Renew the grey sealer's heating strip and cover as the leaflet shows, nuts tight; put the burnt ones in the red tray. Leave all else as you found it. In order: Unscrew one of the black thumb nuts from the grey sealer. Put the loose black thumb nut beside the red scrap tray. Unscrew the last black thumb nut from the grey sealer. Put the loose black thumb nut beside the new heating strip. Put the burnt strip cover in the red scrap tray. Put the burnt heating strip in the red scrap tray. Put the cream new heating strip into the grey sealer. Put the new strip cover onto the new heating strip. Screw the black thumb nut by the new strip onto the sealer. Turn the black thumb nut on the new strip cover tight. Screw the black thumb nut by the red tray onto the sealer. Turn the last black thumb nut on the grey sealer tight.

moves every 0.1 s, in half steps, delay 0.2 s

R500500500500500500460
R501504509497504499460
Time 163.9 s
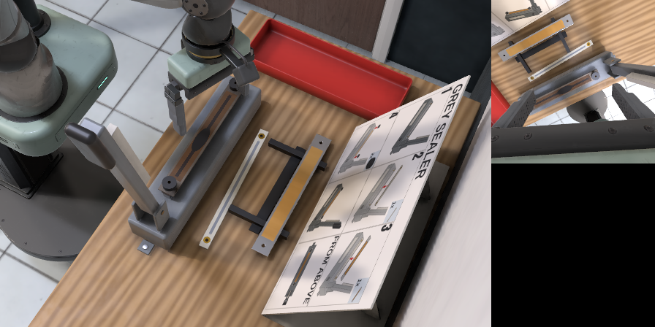C561 R488709388499599489424493436110e404664425

R504512521494512499460
R508522535491522497460
R511530547485528495500
R510532556482532495500
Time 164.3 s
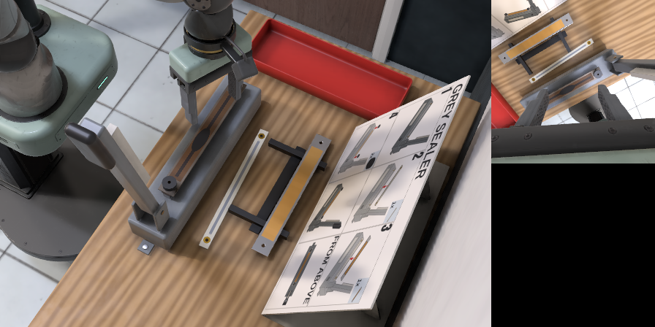C561 R489711392499599485418491443041e404663429

R511534557485534495500
R511534555485532495500
R511534555484532494500
R510534556484534494500
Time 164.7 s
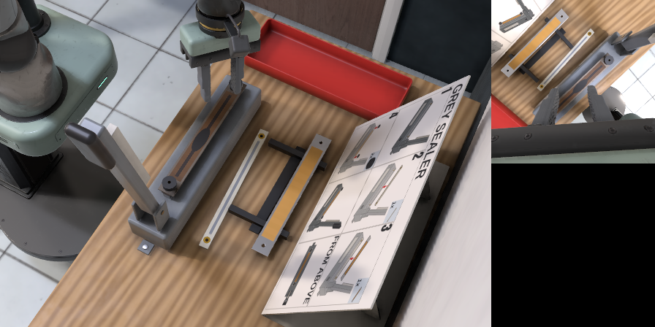C561 R491718403498597475407489464040e403661435

R511534557483534496500
R511534557483532496500
R510534556484532494500
R508534557485534495500
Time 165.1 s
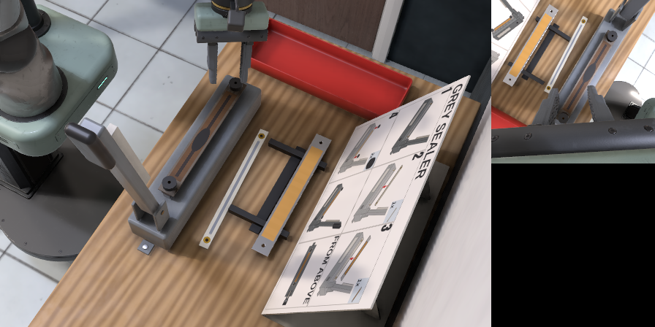C561 R494726416493593463401489490040e407661439

R509534558485534495500
R509534558484534494500
R508534557484534494500
R509530551486530497500
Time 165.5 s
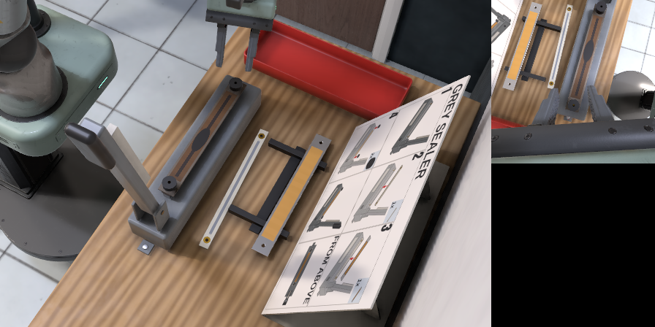C561 R496733429487588455402494517040e415663440

R507524541489524498500
R503516527493516497500
R500506512
hold
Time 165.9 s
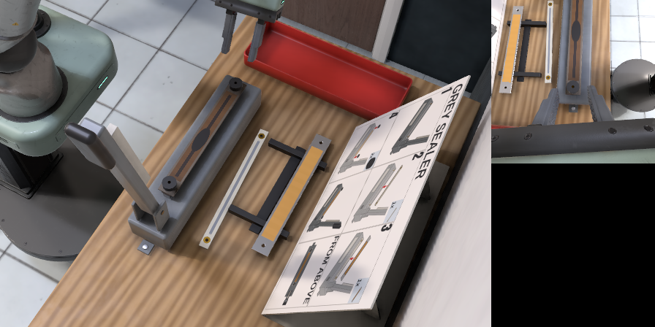C561 R497739439479584449407500537040e426667442

hold
R499504498500498500500
R495528489500490500500
R493552478500482500500
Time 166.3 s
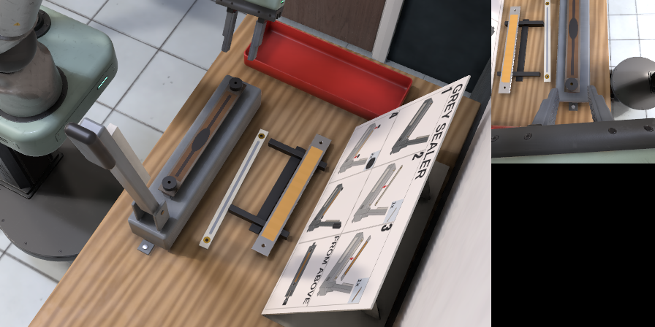C561 R497740440479584449408500538040e427668442

R494560473500480500500e494500483
R495558474500480500500
R498540482500488500500
R499518491
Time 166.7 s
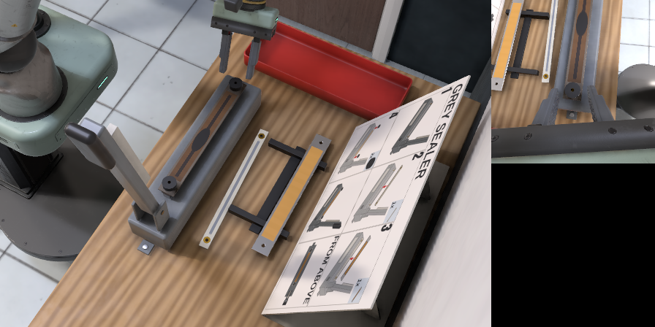C561 R496753434486583447403500525040e425668439

R500508496
hold
hold
R500500500500500500460
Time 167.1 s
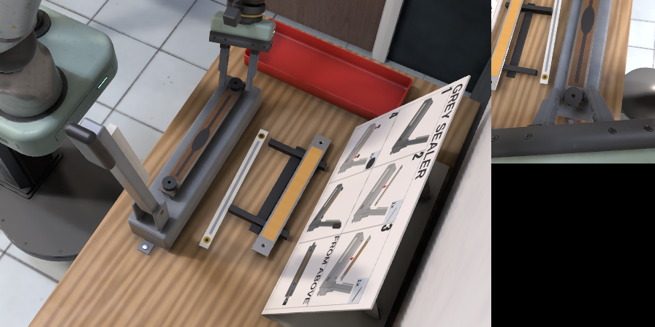C561 R496755433487583446403500523040e426668439

hold
hold
hold
hold
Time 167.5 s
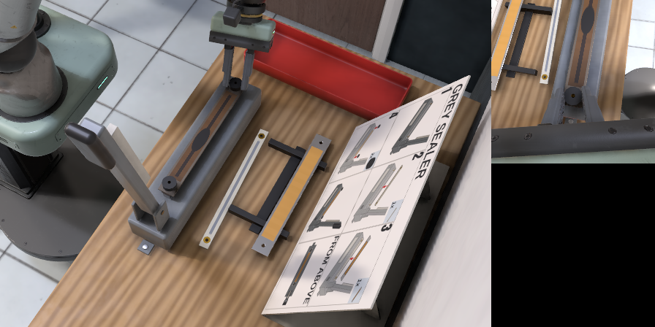C561 R496755433487583446403500523024e426668438

hold
R500500500500488500500
R500500500500474500500
R501500502500470500500
R501500502500472500500
R501500502500472500500
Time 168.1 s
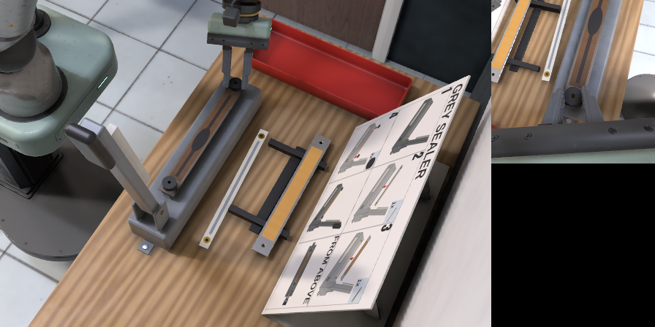C561 R496755433494583445401500511024e423667439

R501500502500470500500
R501500502500470500500
R501500502500474500510
R505500504500484500508
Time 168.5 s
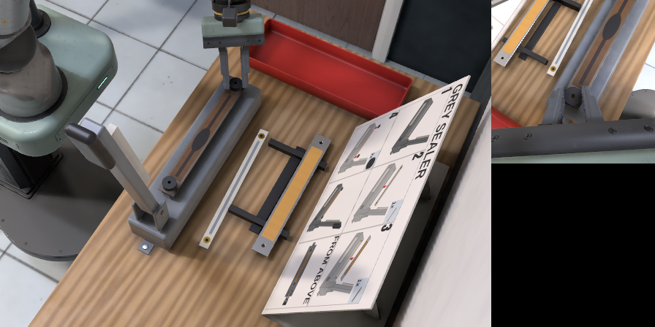C561 R496755433506583445401500488024e417664441

R507498503
R510500489
R510500475
R507500470
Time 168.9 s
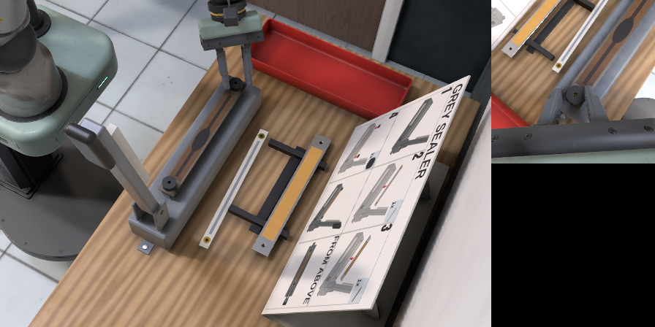C561 R497755433512583446402500479032e414663442

R498500478
R487500491
R483500511
R482500538
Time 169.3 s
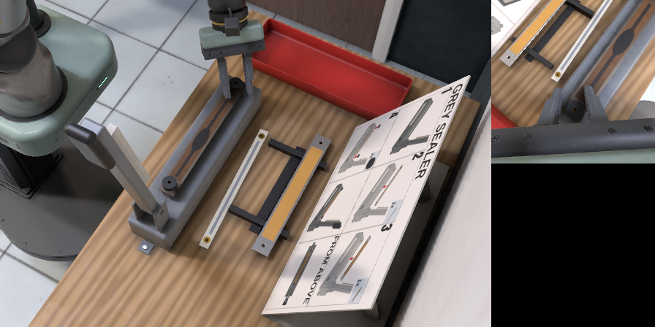C561 R497755428512583446402500479032e413662441

R483500559
R489500550501500502500
R500500529
R513500509
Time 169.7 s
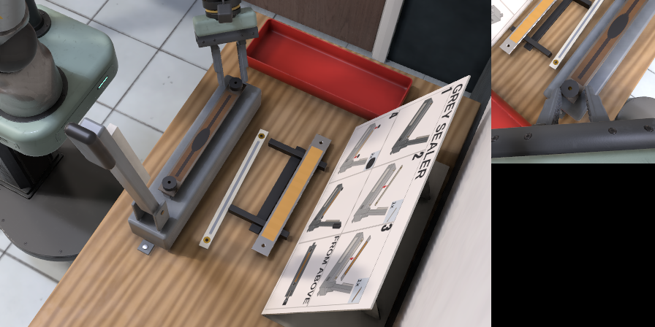C561 R495755437512583446402500478032e412662444

R520500490
R518502462e509506477
R514500444
R508500450
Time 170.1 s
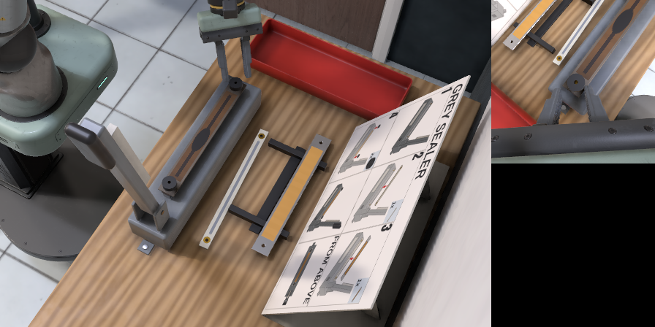C561 R497755437511584446402499479033e415663443

R498500471
R487500491
R483500511
R484500539
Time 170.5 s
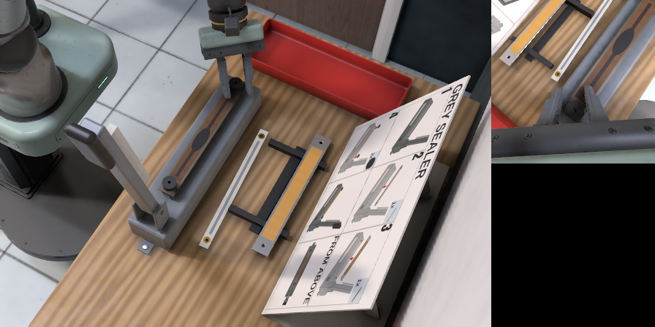C561 R497755428512584446402500479032e413662441

R484502556
R489500550
R501500531
R513502509
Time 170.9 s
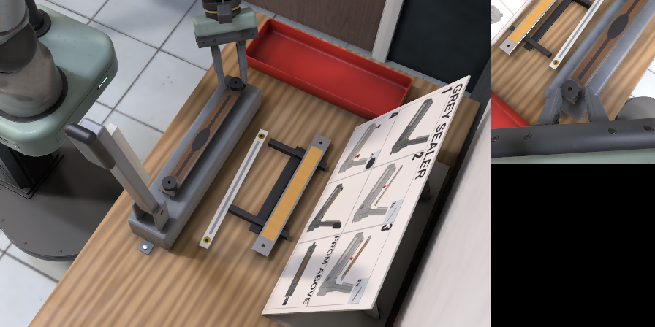C561 R495755437512583446402500478032e412662443

R518502488
R518500462
R514500444
R508500450
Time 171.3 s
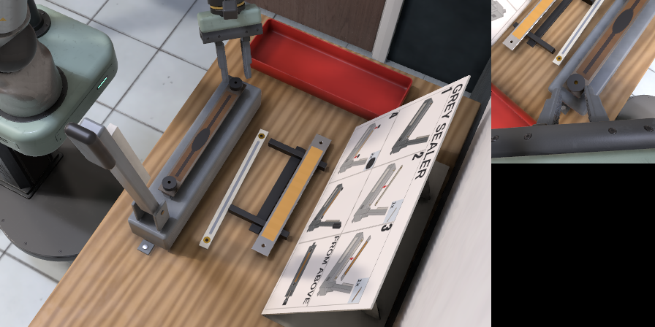C561 R497755437511584446402500479033e415663443

R498500471
R488500493
R484500513
R483498537
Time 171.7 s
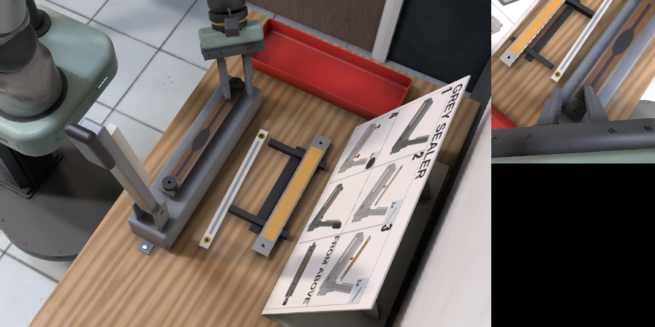C561 R497755428512584446402500479032e413662441

R484500556
R488500551
R501500531
R513500509
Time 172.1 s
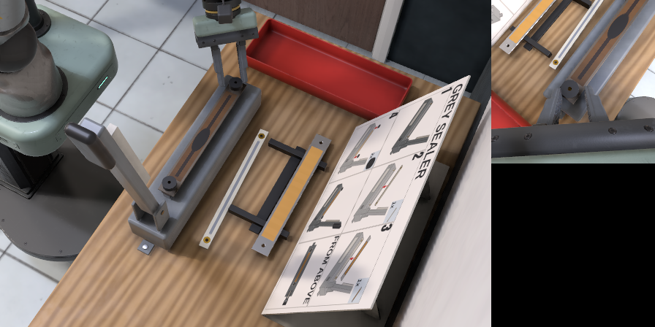C561 R495755437512583446402500478032e412662444

R518500488
R518500462
R515500445e502506477
R509500451
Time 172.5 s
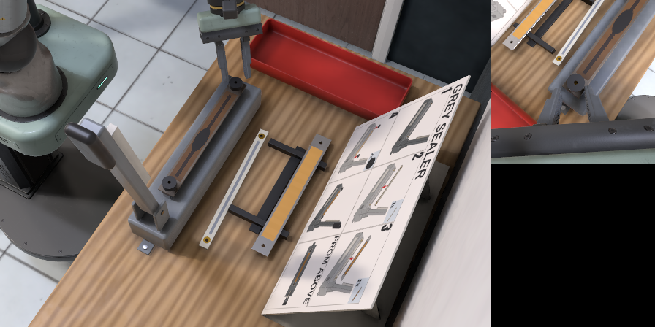C561 R497755435511584446402499479033e415663442

R499500469
R488500493
R483500511
R483500537
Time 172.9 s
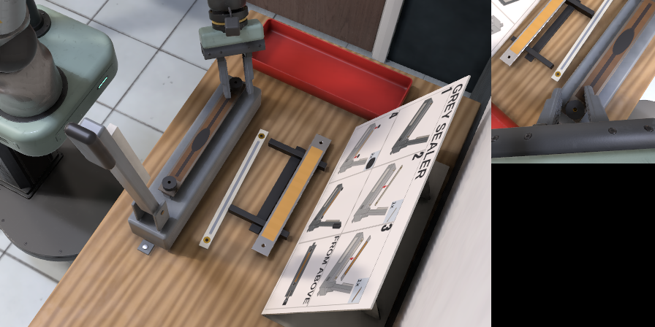C561 R497755428511584446402500479032e414663440

R484500556
R489500550
R501500531
R514502507
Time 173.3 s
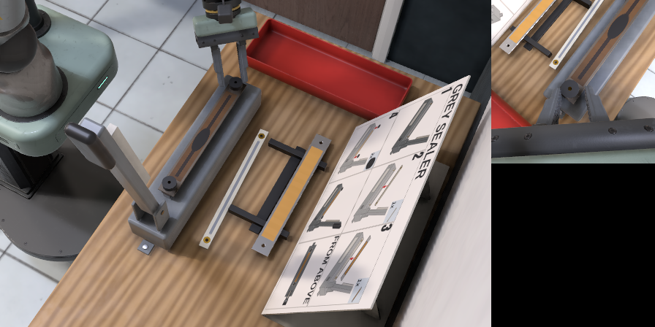C561 R495755437512583446402500478032e412662443

R518502488
R516500461
R514500444
R510500449
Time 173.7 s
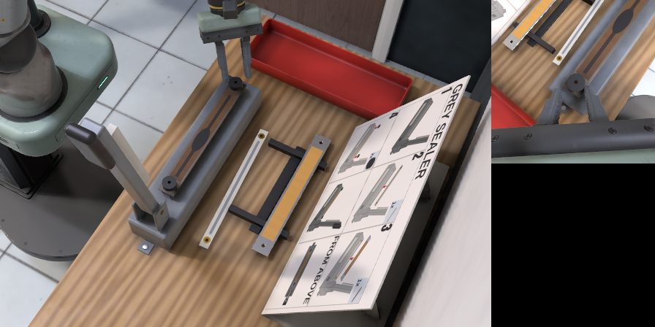C561 R497755437511584446402500479033e415663443

R500500471
R488500493
R483500511
R482498538
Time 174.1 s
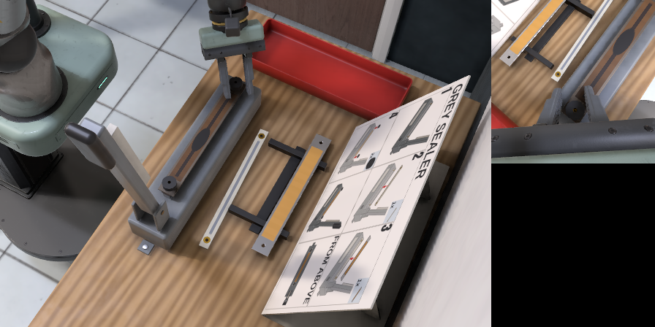C561 R497755428512584446402500479032e413662441

R483500554
R493500540
R503500512
R507500500
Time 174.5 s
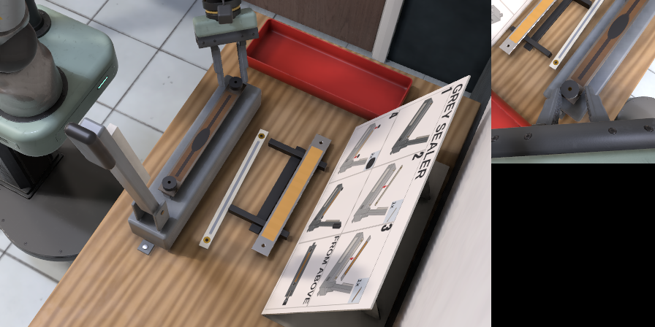C561 R495755437512583446402500478032e413662444

hold
hold
R507500500
R513498499
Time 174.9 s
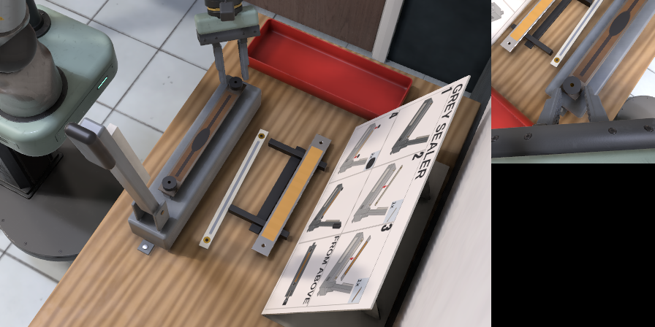C561 R496755437512583446402500479032e414662443

R513498480
R513498461
R508500461
R499500477
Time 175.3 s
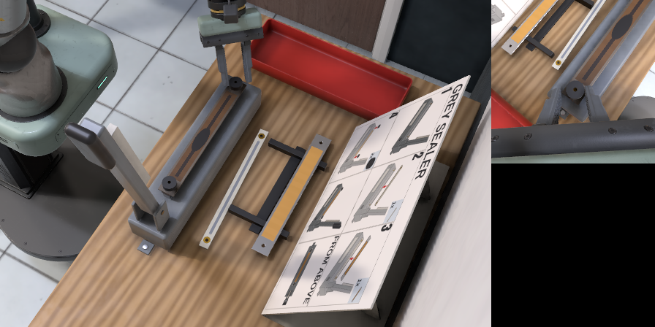C561 R497755434511584446402500479032e415663442

R487500491e487496499
R483500506
R484500527
R488500544
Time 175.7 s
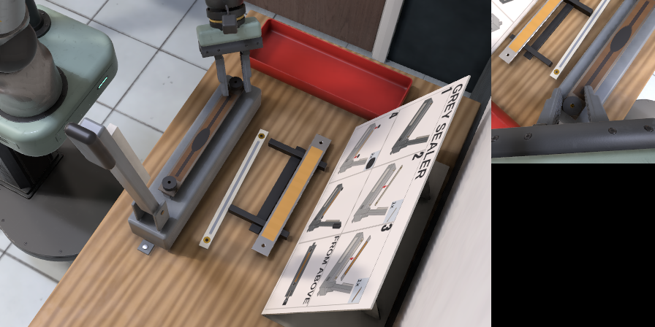C561 R496755430512584446402500479032e413662441

R492500539
R501500523
R513500509
R519500493
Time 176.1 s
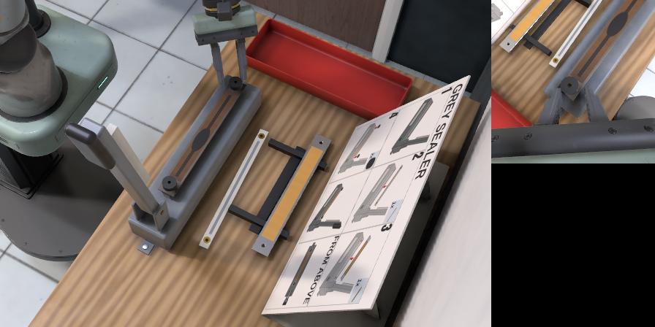C561 R495755437512583446402500479032e413662443

R515500471
R513500458
R507500462
R496500476
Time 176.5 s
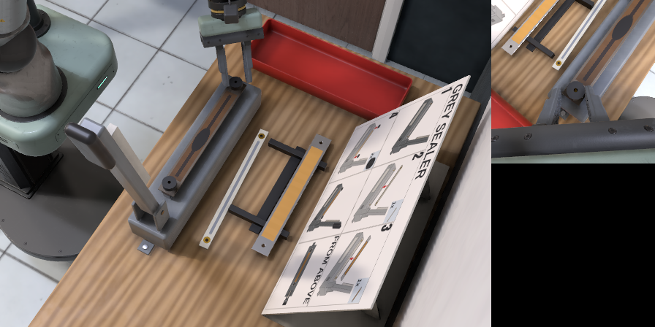C561 R498755432511584446402499479032e415663441

R490500492
R485500507
R484500527
R487500542
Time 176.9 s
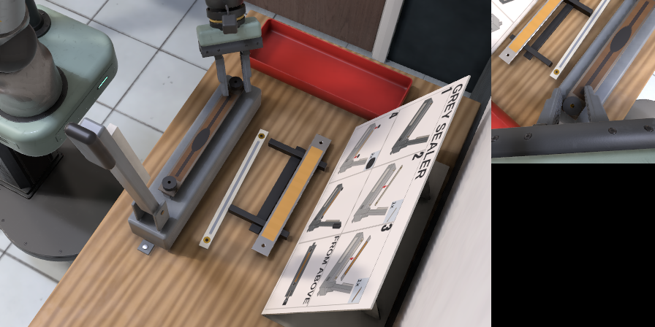C561 R496755430512584446402500479032e413662441

R493500530
R503500512
R508500505
hold
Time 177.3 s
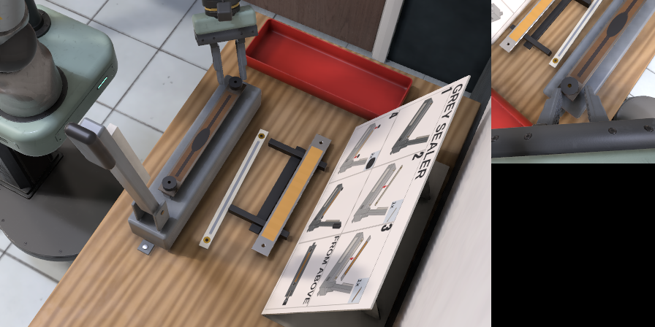C561 R495755436512583446402500478032e412662444

hold
hold
R502500489500494500500
R503498479500488500500
R502498482500488500500
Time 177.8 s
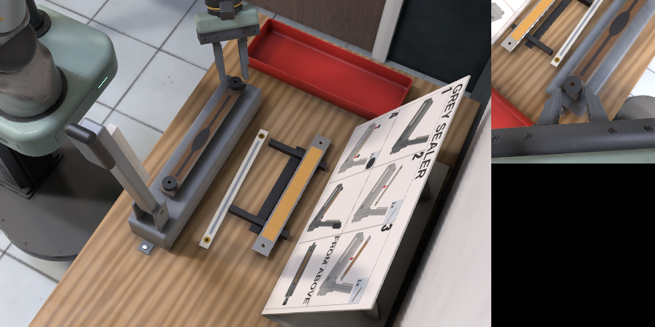C561 R496755437512584446402500479032e413662443

R503498491500488500500
R504498495500492500500
R501500497
hold
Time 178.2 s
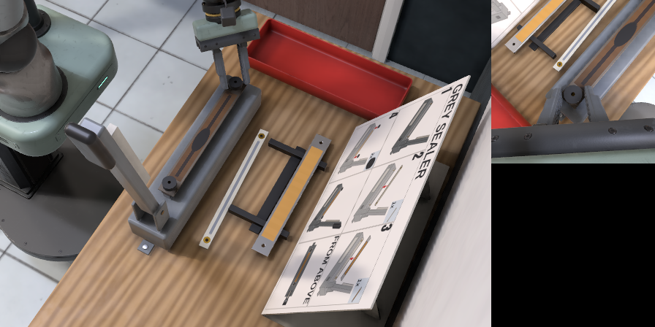C561 R496754433517584448405500469032e410661444

hold
R500500500500500500468
hold
hold
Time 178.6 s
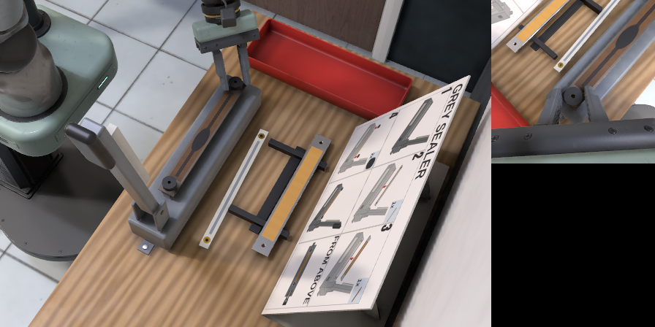C561 R496755433517584448405500469031e410661444

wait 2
R500496500
hold
R500496500
hold
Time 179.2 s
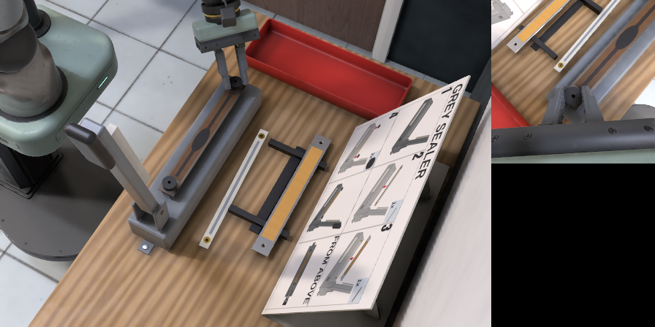C561 R496754433517584448405500469024e410661444

hold
hold
R500492500
R506482501
R529478500500506500500
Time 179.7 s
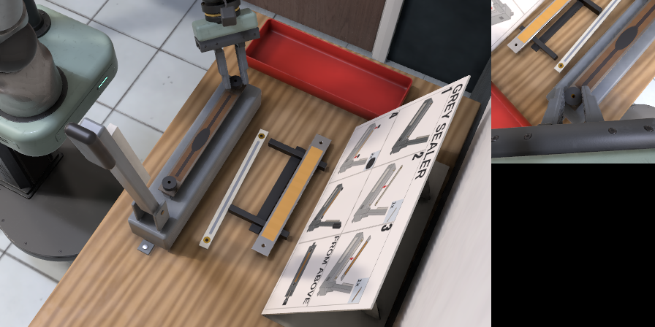C561 R496754433517584448405500469024e409661444

R556482498500512500500
R581504496500516500500
R592528498500518500500e612560456
R587558499499518498500e613568468
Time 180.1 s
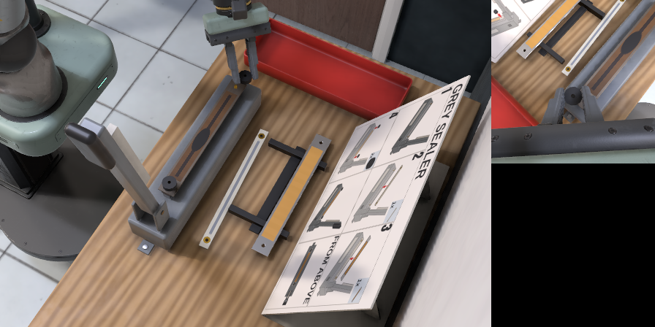C561 R505750433514584447403500475024e421666438

R570576498499518498500e599568484
R545582500499516498500e578558492
R523580499499514498500
R509556499
